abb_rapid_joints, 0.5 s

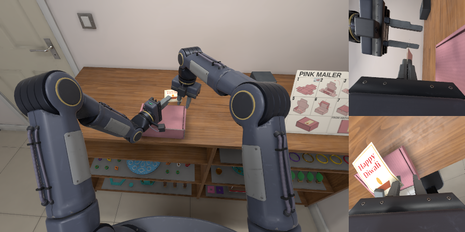R joints -24 57 -2 50 -14 79 51, 598 3 162, 1 7 -100, -42 -91 -7, 30. L joints -1 45 -3 112 -38 -63 -91, 607 70 177, 83 -56 2, 2 -1 -100, 1. Torso joints 552. Base. Camera 53 6 684, 67 5 -74, 7 -100 0
T_ROB_R: MoveAbsJ [-24.4,57.3,-2.0,50.2,-13.6,78.7,51.4], vmax, fine, tool0;
T_ROB_R: g_MoveTo 30.0;
T_ROB_L: MoveAbsJ [-1.3,44.9,-3.5,112.3,-38.4,-62.9,-90.9], vmax, fine, tool0;
T_ROB_L: g_MoveTo 0.5;
Set_torso [552.0];
Set_base [0.0,0.0,0.0];

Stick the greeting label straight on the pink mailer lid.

T_ROB_R: MoveAbsJ [-20.1,60.0,4.6,44.6,-19.9,84.0,10.9], vmax, fine, tool0;
T_ROB_R: g_MoveTo 24.4;
T_ROB_L: MoveAbsJ [0.2,44.1,-4.6,111.1,-40.1,-61.2,-88.5], vmax, fine, tool0;
T_ROB_L: g_MoveTo 0.0;
Set_base [-0.1,0.1,0.0];
